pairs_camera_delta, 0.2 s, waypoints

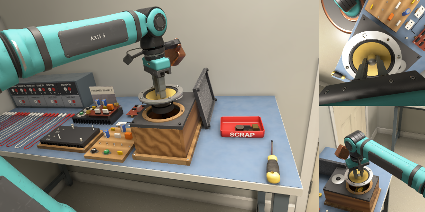R 4 -44 725, 15 90 42, -43 -32 84, 24. Camera 476, -15 -90 -42

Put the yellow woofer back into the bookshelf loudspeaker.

position x=+4 y=+32 z=+15 rotation rx=+0.1 ry=-0.1 rz=+0.1 grip=-24
